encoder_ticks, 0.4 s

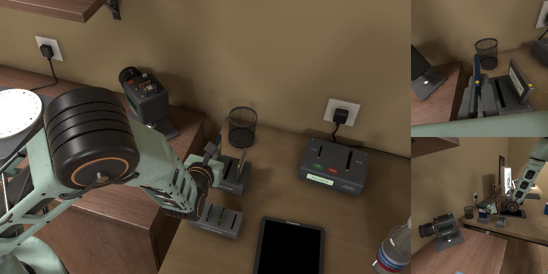R joints 21 41 21 125 126 52 4, 610 129 110, 67 67 -31, 70 -71 0, 6. Torso joints 15. Camera 294 -475 912, 29 61 -74, 90 -44 -1
2292,2515,2286,3476,3481,2638,2099,6,15

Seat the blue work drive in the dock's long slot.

2330,2396,2323,3445,3382,2592,2282,0,15
